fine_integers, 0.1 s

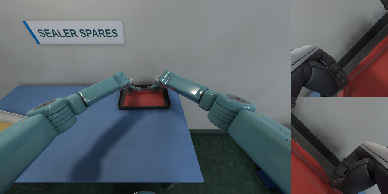R 713 -78 843, 13 0 -99, 99 9 13, 0, tips 15 37 123, 21 46 124, 5 45 124. L 701 98 842, 13 1 -99, -99 5 -13, 0, tips 18 -46 121, 20 -59 124, 4 -43 123. Base. Head 0 46. Camera 156 0 1346, 70 0 -72, 0 -100 0
71279,-7784,84335,20545,22404,1342,0,1454,3677,12347,2129,4563,12403,457,4475,12414,70106,9815,84249,-20977,22022,-1300,0,1771,-4552,12124,2009,-5906,12389,433,-4296,12322,0,0,0,14,8016

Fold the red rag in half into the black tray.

69653,-7785,85932,20633,22492,1197,0,1849,6591,11016,1765,2682,11311,512,3601,11878,68590,9810,85947,-21003,22118,-1212,0,1941,-6669,11017,1982,-4359,11742,517,-3680,11910,-1,10,0,26,8023
